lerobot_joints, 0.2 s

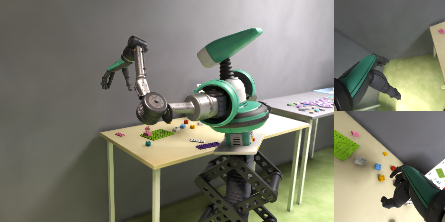R joints -29 43 52 121 48 -73 18, 360 -547 859, 1 -1 -100, 89 -46 2, 44, tips 15 6 120, 15 87 121, 6 43 74, -10 41 66, -21 39 60. L joints 98 60 -45 110 76 -105 41, 489 262 1164, 0 0 -100, -100 0 0, 96, tips 15 12 123, 21 -106 124, 4 -106 125, -13 -107 122, -28 -104 102. Torso joints 204. Base. Camera -289 1503 1428, 39 -89 -25, -91 -40 2
{"right_j1.pos": -28.7, "right_j2.pos": 42.8, "right_j3.pos": 52.1, "right_j4.pos": 121.0, "right_j5.pos": 48.1, "right_j6.pos": -72.6, "right_j7.pos": 18.0, "right_grip.pos": 46, "right_thumb_x.pos": 14.8, "right_thumb_y.pos": 6.0, "right_thumb_z.pos": 120.5, "right_index_x.pos": 15.1, "right_index_y.pos": 86.9, "right_index_z.pos": 121.1, "right_middle_x.pos": 6.0, "right_middle_y.pos": 43.4, "right_middle_z.pos": 73.9, "right_ring_x.pos": -10.1, "right_ring_y.pos": 40.5, "right_ring_z.pos": 65.9, "right_little_x.pos": -21.1, "right_little_y.pos": 38.7, "right_little_z.pos": 59.9, "left_j1.pos": 97.7, "left_j2.pos": 60.1, "left_j3.pos": -44.9, "left_j4.pos": 110.3, "left_j5.pos": 75.7, "left_j6.pos": -105.2, "left_j7.pos": 40.7, "left_grip.pos": 100, "left_thumb_x.pos": 15.1, "left_thumb_y.pos": 12.0, "left_thumb_z.pos": 123.1, "left_index_x.pos": 21.1, "left_index_y.pos": -105.7, "left_index_z.pos": 124.2, "left_middle_x.pos": 4.0, "left_middle_y.pos": -106.2, "left_middle_z.pos": 125.3, "left_ring_x.pos": -12.5, "left_ring_y.pos": -106.9, "left_ring_z.pos": 121.5, "left_little_x.pos": -28.1, "left_little_y.pos": -104.4, "left_little_z.pos": 102.2, "t1.pos": 203.7, "forward.pos": 0.0, "left.pos": 0.0, "turn_left.pos": 0.0}

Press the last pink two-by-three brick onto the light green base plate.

{"right_j1.pos": -34.5, "right_j2.pos": 32.6, "right_j3.pos": 60.3, "right_j4.pos": 125.3, "right_j5.pos": 51.1, "right_j6.pos": -72.6, "right_j7.pos": 10.1, "right_grip.pos": 46, "right_thumb_x.pos": 14.5, "right_thumb_y.pos": 6.5, "right_thumb_z.pos": 120.5, "right_index_x.pos": 15.1, "right_index_y.pos": 87.1, "right_index_z.pos": 121.1, "right_middle_x.pos": 6.0, "right_middle_y.pos": 43.4, "right_middle_z.pos": 74.0, "right_ring_x.pos": -10.1, "right_ring_y.pos": 40.6, "right_ring_z.pos": 65.9, "right_little_x.pos": -20.8, "right_little_y.pos": 38.6, "right_little_z.pos": 59.9, "left_j1.pos": 97.7, "left_j2.pos": 60.1, "left_j3.pos": -44.9, "left_j4.pos": 110.4, "left_j5.pos": 75.7, "left_j6.pos": -105.2, "left_j7.pos": 40.7, "left_grip.pos": 100, "left_thumb_x.pos": 15.1, "left_thumb_y.pos": 12.0, "left_thumb_z.pos": 123.1, "left_index_x.pos": 21.1, "left_index_y.pos": -105.7, "left_index_z.pos": 124.2, "left_middle_x.pos": 4.0, "left_middle_y.pos": -106.2, "left_middle_z.pos": 125.3, "left_ring_x.pos": -12.5, "left_ring_y.pos": -106.9, "left_ring_z.pos": 121.5, "left_little_x.pos": -28.1, "left_little_y.pos": -104.4, "left_little_z.pos": 102.2, "t1.pos": 203.7, "forward.pos": 0.0, "left.pos": -0.1, "turn_left.pos": 0.0}
